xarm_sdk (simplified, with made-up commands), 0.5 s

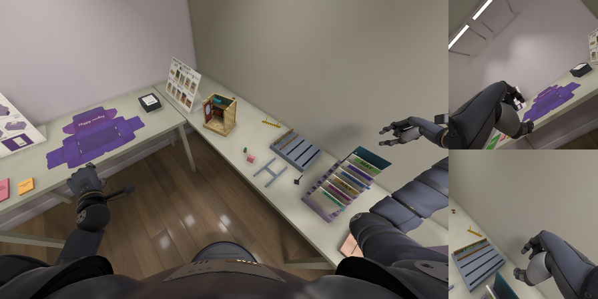R 486 -564 332, 32 26 -91, 88 -43 19, 20, tips 15 23 125, 15 71 126, 7 43 74, -10 40 66, -22 39 60. L 399 478 220, 54 45 -71, -54 -45 -71, 28, tips 14 -18 124, 15 -76 126, 6 -44 74, -10 -40 66, -21 -39 60. Base. Head 0 52. Camera 125 0 723, 61 0 -79, 0 -100 0
right.set_servo_cartesian([485.8, -563.9, 332.3, 168.5, -21.3, 68.2])
right.set_gripper_position(173)
right.move_thumb(14.7, 22.6, 124.7)
right.move_index(15.1, 71.3, 125.8)
right.move_middle(6.6, 43.2, 73.8)
right.move_ring(-9.6, 40.0, 66.0)
right.move_little(-21.6, 39.0, 59.7)
left.set_servo_cartesian([399.3, 478.2, 219.9, -135.1, 0.0, -50.2])
left.set_gripper_position(244)
left.move_thumb(14.4, -17.6, 124.4)
left.move_index(14.9, -76.4, 125.7)
left.move_middle(6.3, -43.8, 73.8)
left.move_ring(-9.9, -40.3, 65.9)
left.move_little(-21.2, -38.8, 59.9)
base.move(0.0, 0.0, 0.0)
head.move(0.1, 52.1)

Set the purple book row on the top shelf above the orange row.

right.set_servo_cartesian([470.2, -659.5, 255.7, 169.7, -27.7, 62.9])
right.move_thumb(14.8, 22.6, 124.6)
right.move_index(15.0, 71.4, 125.8)
right.move_middle(6.5, 43.2, 73.8)
right.move_ring(-9.6, 40.0, 66.1)
right.move_little(-21.5, 39.2, 59.9)
left.set_servo_cartesian([399.1, 478.3, 220.0, -135.1, 0.0, -50.2])
left.set_gripper_position(242)
left.move_thumb(14.5, -17.6, 124.4)
left.move_index(15.3, -75.9, 125.7)
left.move_middle(6.3, -44.0, 73.5)
left.move_ring(-9.9, -40.4, 65.9)
left.move_little(-20.9, -38.7, 59.9)
base.move(-0.3, 0.0, 0.0)
